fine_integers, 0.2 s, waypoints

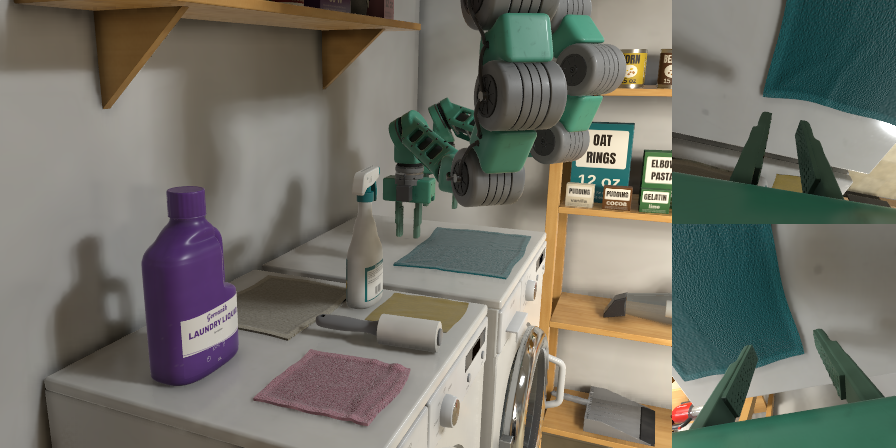R 288 -405 86, 1 4 -100, 100 3 1, 70. L 267 -87 75, 0 0 -100, -100 -3 0, 30. Base. Camera -215 1291 471, 42 -87 -24, -90 -43 -1
28764,-40529,8601,-21720,-22314,-557,6955,26713,-8658,7530,-22509,21894,75,2996,0,0,0

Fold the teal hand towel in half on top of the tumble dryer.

29002,-44826,7476,-21939,-22493,-93,6954,27885,-10093,7337,-22524,21878,55,2995,-2,9,-1
